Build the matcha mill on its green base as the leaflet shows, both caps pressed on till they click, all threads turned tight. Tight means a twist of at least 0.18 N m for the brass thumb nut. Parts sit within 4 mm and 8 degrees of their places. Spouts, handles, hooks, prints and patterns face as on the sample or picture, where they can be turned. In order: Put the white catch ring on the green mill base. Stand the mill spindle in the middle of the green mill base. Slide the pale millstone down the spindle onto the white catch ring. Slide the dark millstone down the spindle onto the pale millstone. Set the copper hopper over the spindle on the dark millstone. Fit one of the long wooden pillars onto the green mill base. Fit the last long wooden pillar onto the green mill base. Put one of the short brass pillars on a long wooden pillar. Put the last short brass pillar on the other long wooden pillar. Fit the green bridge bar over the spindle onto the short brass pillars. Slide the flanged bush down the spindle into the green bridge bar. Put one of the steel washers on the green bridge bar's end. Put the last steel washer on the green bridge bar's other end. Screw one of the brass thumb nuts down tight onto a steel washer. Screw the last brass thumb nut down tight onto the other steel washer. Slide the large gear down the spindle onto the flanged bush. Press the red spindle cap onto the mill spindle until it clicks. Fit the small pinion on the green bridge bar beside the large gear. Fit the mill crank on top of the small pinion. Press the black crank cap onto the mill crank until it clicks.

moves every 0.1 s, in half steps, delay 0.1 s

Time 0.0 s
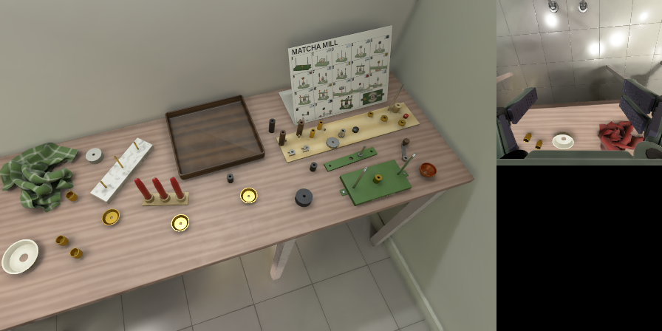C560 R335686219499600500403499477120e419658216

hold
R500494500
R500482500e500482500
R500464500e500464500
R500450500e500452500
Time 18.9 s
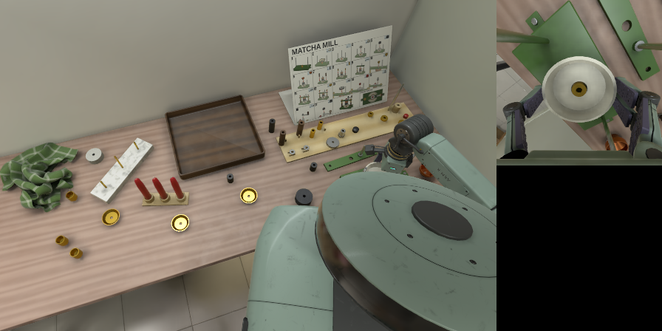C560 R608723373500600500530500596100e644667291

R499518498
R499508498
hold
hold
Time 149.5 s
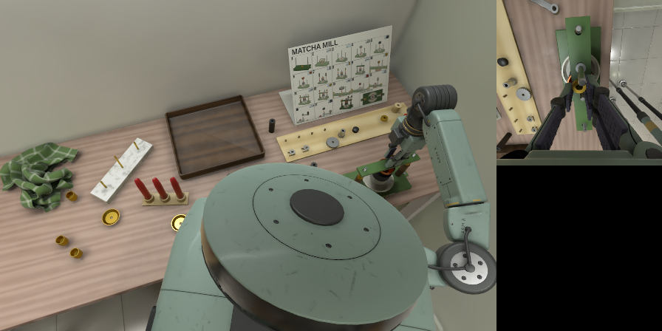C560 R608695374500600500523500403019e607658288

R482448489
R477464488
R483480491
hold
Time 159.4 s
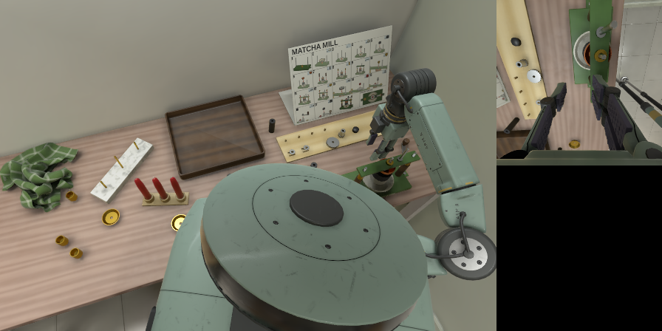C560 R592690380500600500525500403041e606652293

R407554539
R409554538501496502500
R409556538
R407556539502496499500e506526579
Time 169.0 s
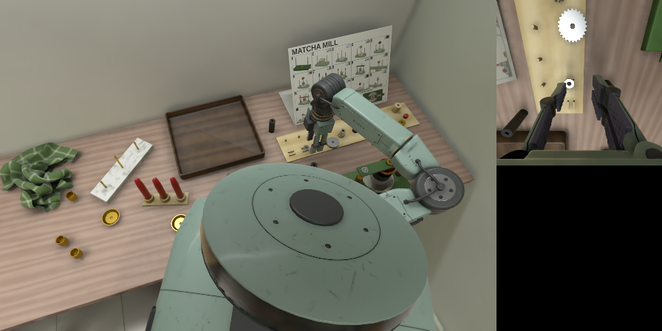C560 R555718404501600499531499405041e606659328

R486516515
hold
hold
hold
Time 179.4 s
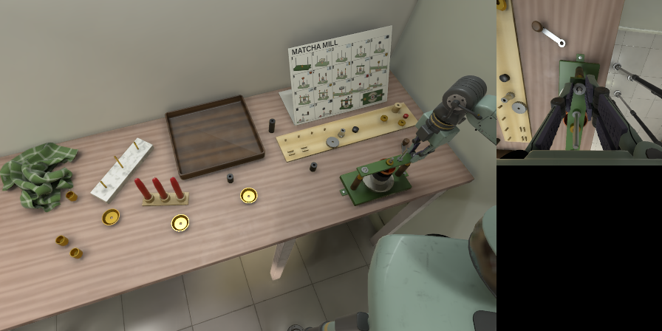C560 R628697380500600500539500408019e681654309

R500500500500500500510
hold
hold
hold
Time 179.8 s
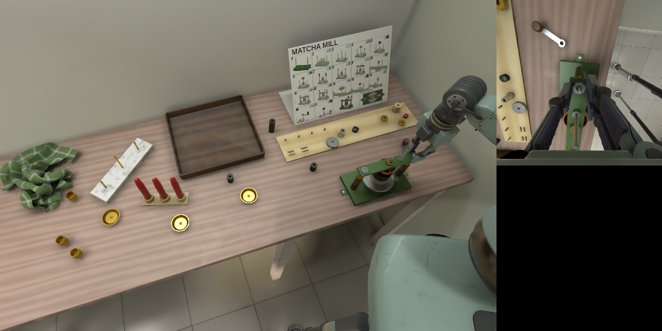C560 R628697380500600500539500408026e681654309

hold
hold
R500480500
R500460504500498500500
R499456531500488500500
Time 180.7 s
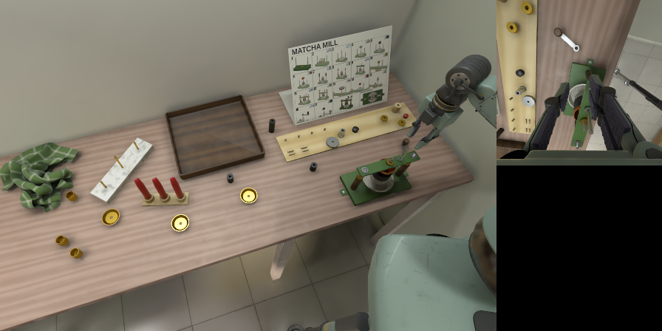C560 R628690391499600499551500414035e678653319

R501556594502468499500
R501562594502470499500
R501562591502470499500
R500562592502468499500
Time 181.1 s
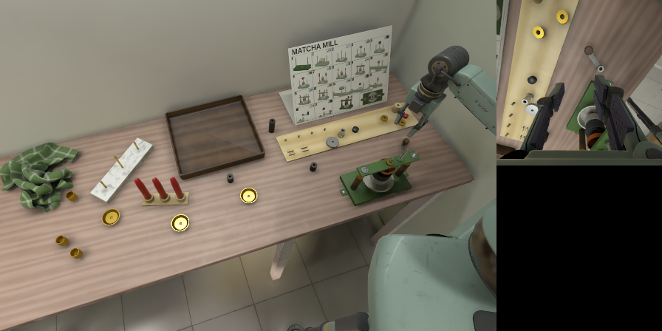C560 R629701410500600499569499427047e673660334

R500562592502468499500
R500562592502470499500
R501558587503472501500
R500546569504476500500
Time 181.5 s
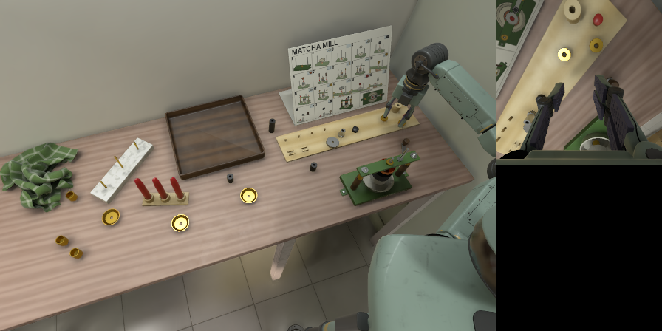C560 R629713429500600498583499444047e665667348

R501534550504484500500
R500518525503492498500
R500506509
hold
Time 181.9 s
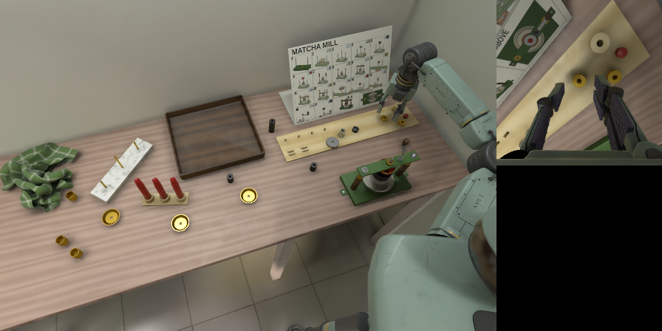C560 R629720439500600499589500454047e659671355

hold
R501512502
R501524502
R502530499
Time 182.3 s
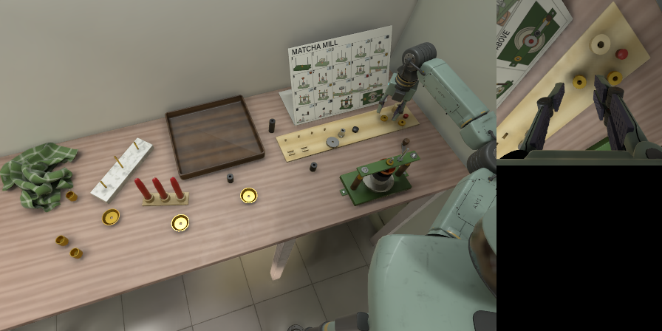C560 R629721440500600500589500455047e659672355

R502524499
R500522500499500503500
R498518501
R500512500
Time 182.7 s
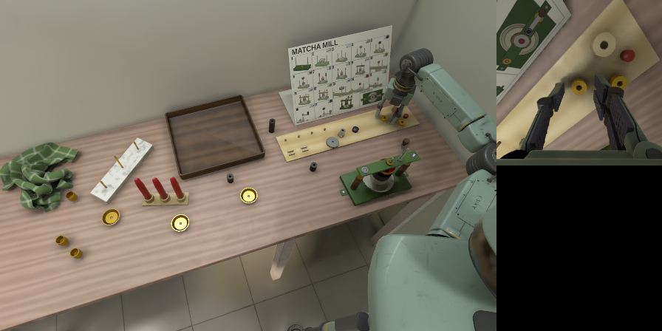C560 R629727440500600500589500455047e660674355

hold
hold
R500498500500500500468
hold
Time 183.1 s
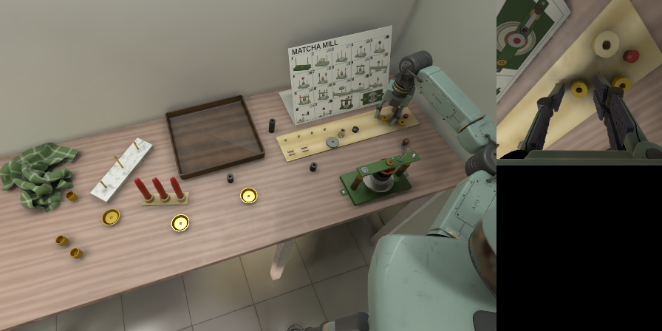C560 R629728440499600500589501455047e660675355

hold
hold
hold
hold
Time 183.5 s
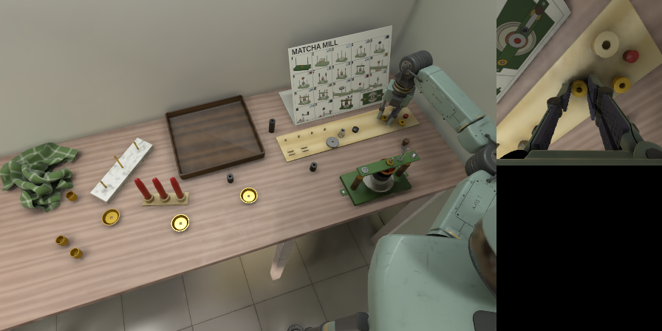C560 R629728440499600500589501455025e660675355

hold
hold
hold
hold
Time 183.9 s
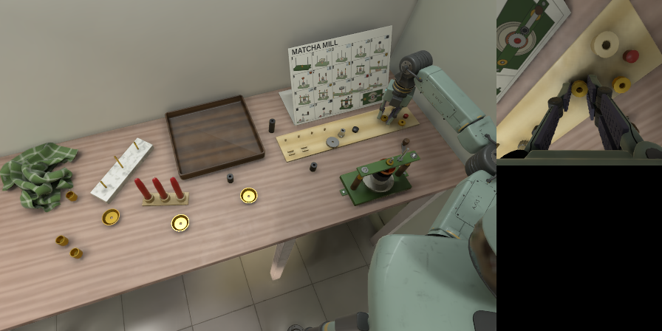C560 R629728440499600500589501455024e660675355

R499478498
R496458493500494500500
R489450476502482499500
R482464460500470500500
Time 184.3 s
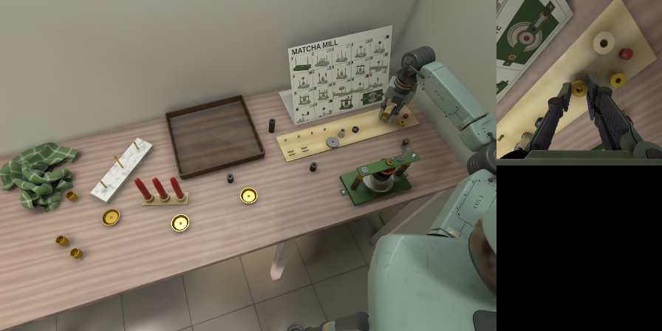C560 R629722439499600500591501458024e660673355

R476468449500464500500
R475472448498462501500
R475474448497460499500e519494477
R476474449498460501500e517496481
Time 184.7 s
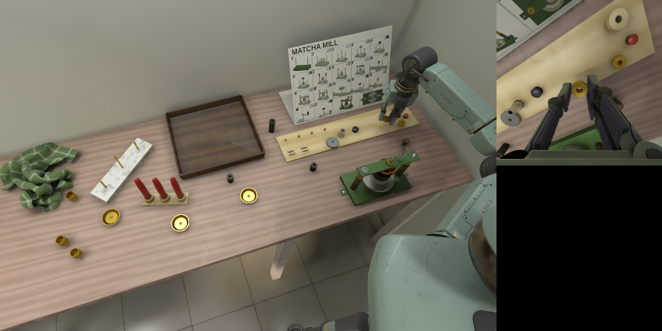C560 R624716429500600501598500482024e665669350

R475474448500462500500e517496481
R476474449500462500500e514488480
R475474448498462501500e511468475
R475474448498462501500e508462474
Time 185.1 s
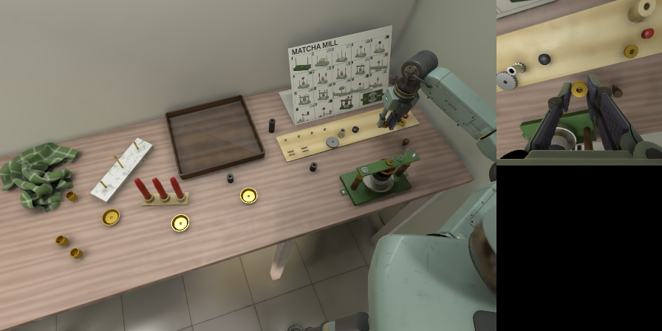C560 R619711418500600501599500510024e668668345

R475472448498462501500e509472476
R476474449498462501500
R476474449500460500500
R474474450500462500500
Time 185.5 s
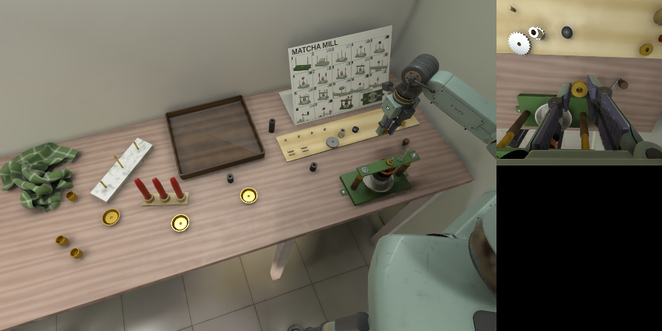C560 R613705407500600501593500537024e670662340

R473472449498462501500
R476474449497462499500
R476474449497462499500
R475474448500462500500
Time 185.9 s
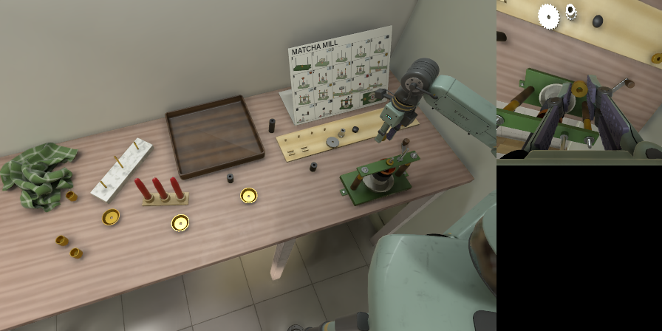C560 R608700397500600501579500561024e672661337

R475474448500462500500e502476480
R476474449498462501500e500468479
R474474450498462501500e499478487
R474478450498462501500e501496497
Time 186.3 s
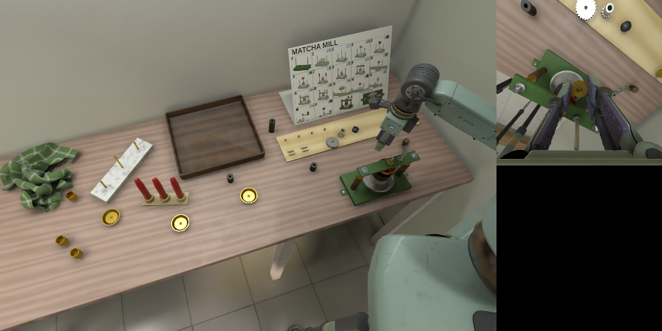C560 R603695387500600501562499578024e672657334

R476480449498462501500
R476482449498462501500
R476482449500462500500
R476482449499464498500
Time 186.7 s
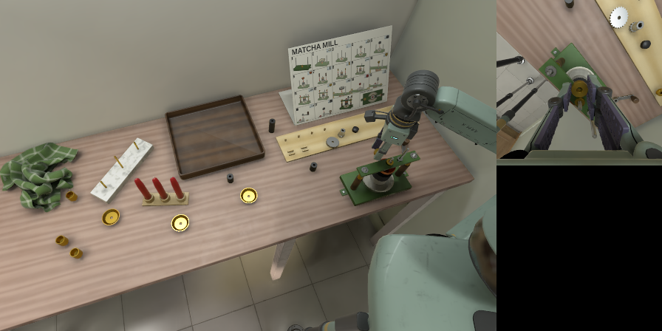C560 R597690375499600501535500594024e672656333

R476482454497466499500
R481486463498472501500
R490492478498482501500
hold
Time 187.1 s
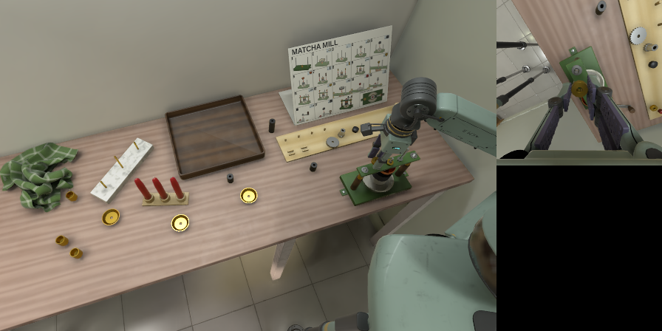C560 R592687367500600501513500599024e671656335

hold
R498500501
R497502499
R487510501
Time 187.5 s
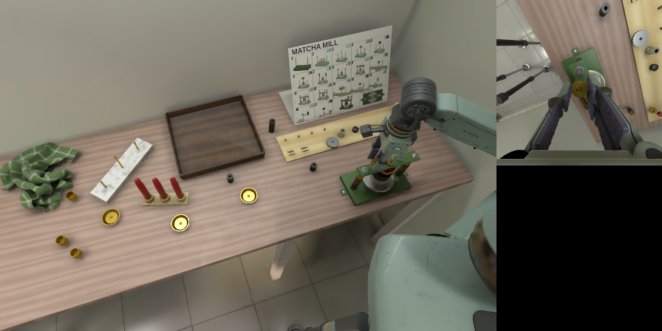C560 R592687366500600500512500599024e671657335

R478520501
R479526503
R487528501502500499500
R493522499
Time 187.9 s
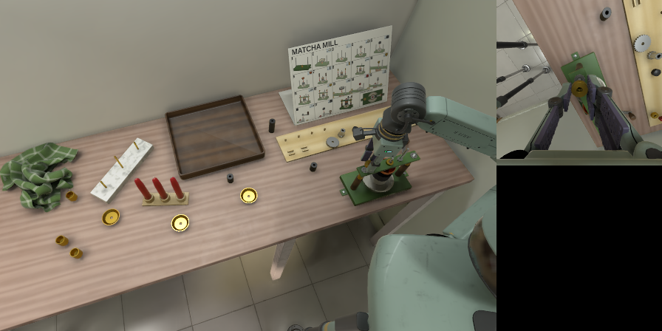C560 R589690367500600500512500599024e670657338

R497516499
R500510500
hold
hold
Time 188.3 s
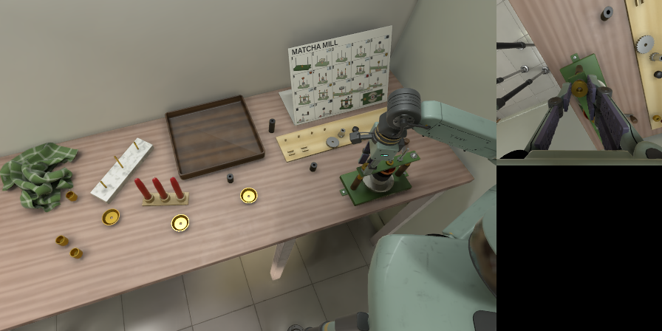C560 R588694367500600500512500599024e670658338

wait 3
R500502500
R500506500
R500508500
R500508500
R500500500
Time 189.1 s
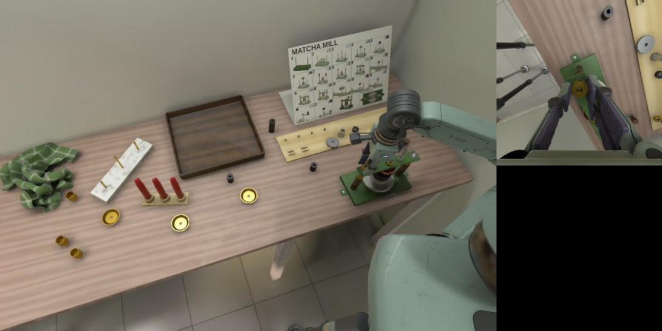C560 R588695367500600501512499599024e670658338

hold
hold
hold
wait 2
R498500501500542500500
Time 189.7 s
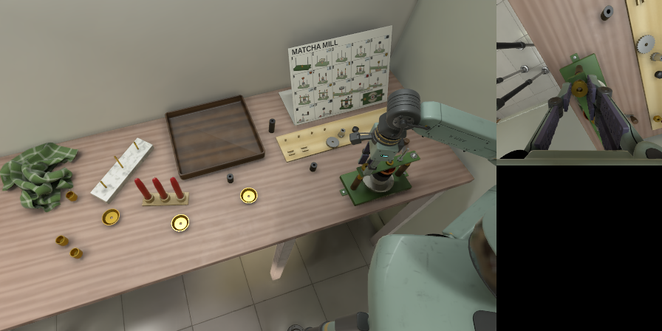C560 R588695367500600500512500599024e670658338

R498500501500584500500
R498500501500606500500
R500500500500606500500e499464473
R500500500500606500500e501490493
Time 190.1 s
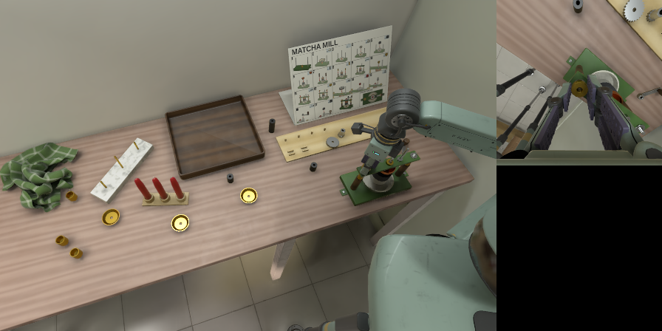C560 R588695367500600500565500576024e670650333

R500500500500604500500e500500500
R500500500502608499500e499498498
R500500500502608499500e499504503
R500500500502608499500e500506504
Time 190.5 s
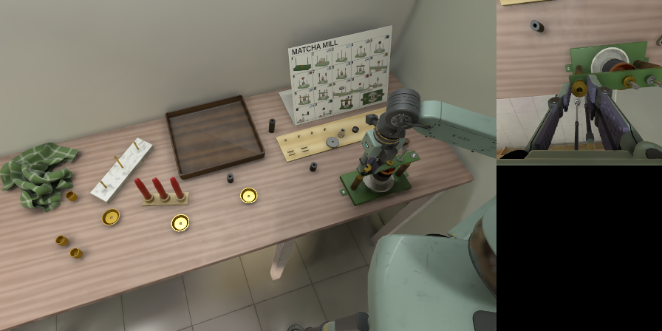C560 R588695367500600500599500512024e669648331

R500500500502608499500e501500502
R500500500502608499500e499496498
R500500500502606499500e501500502
R500500500500606500500e500506504
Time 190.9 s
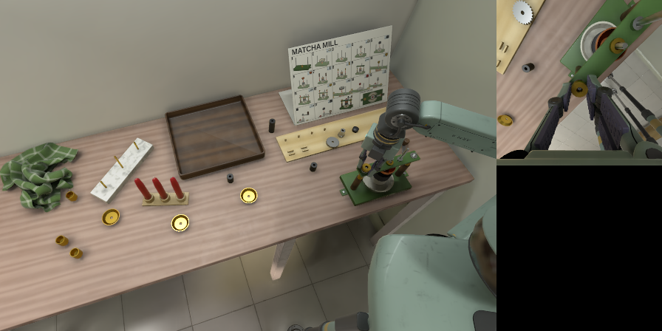C560 R588695367500600500580500439024e669649332

R500498500500606500500e499492494
R499498498500610500500e495466475
R499498498500602500500e496474481
R499498498500564500500e500494496
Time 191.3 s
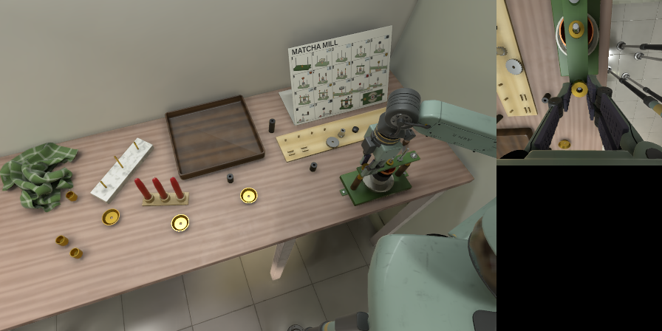C560 R588695367500600500515500401024e669647330

R499498498500524500500
hold
hold
R500500500
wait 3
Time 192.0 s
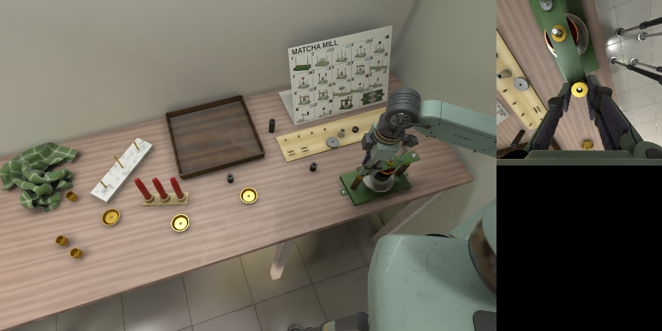C560 R588695367500600500496500400024e669646329

R500500500500500500510
R500500500500500500508
hold
hold
hold
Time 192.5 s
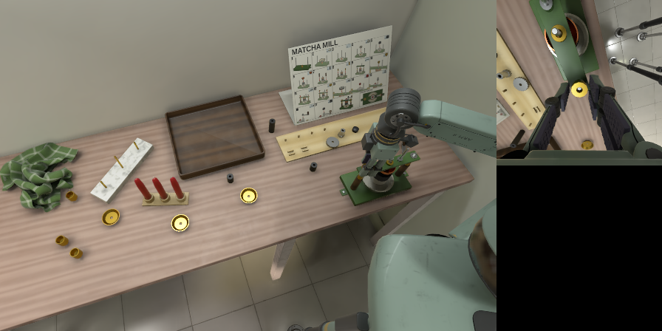C560 R588695367500600500496500400033e669646329

R499498498500488500500
R499496498500470500500
R499496498500440500500
R500498500500410500500e505556541
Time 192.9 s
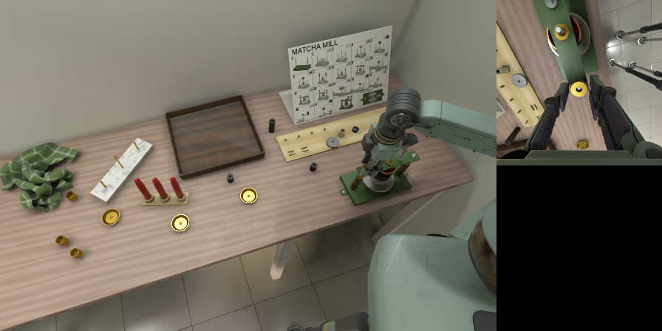C560 R588694367500600500506500400032e669647330

R500500500500394500500
R500502500500388500500e498540529
R500502500500390500500e499508505
R500500500500386500500e499498498
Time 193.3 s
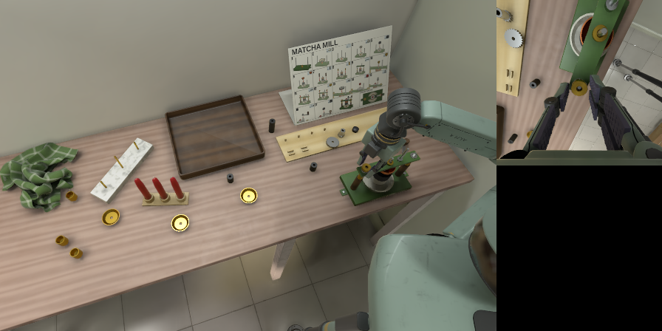C560 R588694367500600500568500427032e670657338

R500500500500390500500e498500501
R500500500499388498500e498498501
R500500500500388500500e499504503
R500500500500388500500e499508505
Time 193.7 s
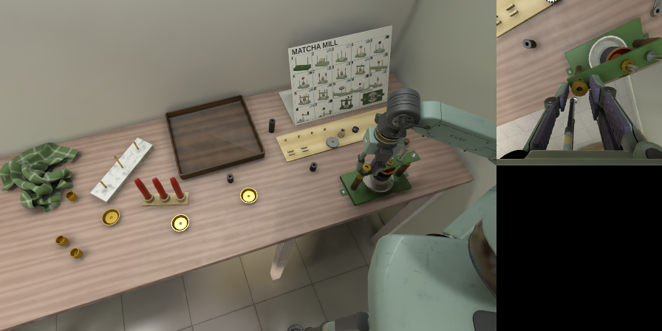C560 R588694367500600500600500499032e670657338

R500500500500388500500e499504503
R500500500500388500500e499496498
R500500500498386501500e501498497
R500500500498388501500e500502500
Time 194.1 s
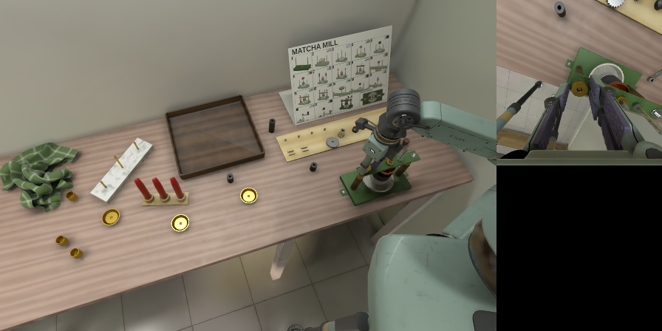C560 R588694367500600501570499571032e670658338

R500500500500390500500e500502500
R500500500500388500500e501496497
R500500500500388500500e499496498
R500500500500388500500e501504502
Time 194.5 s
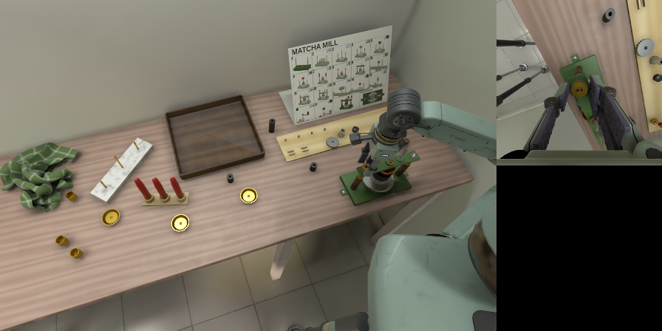C560 R588694367500600500508500600032e670658338

R500500500500386500500e500500500
R500500500500388500500e501494495
R500500500500388500500e499496498
R500500500500386500500e499504503
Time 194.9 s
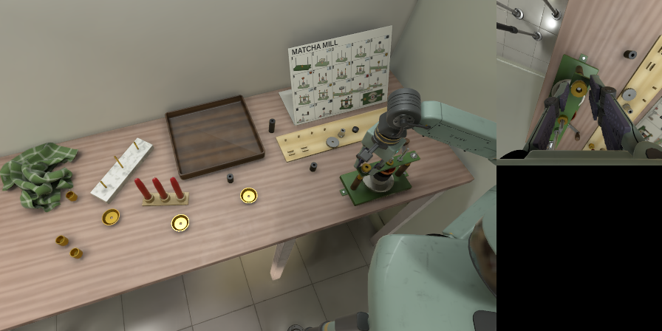C560 R588694367500600500427500569032e670658338

R500500500500386500500e498500501
R500500500500388500500e500494496
R500498500500390500500e499496498
R500500500499390498500e499504505
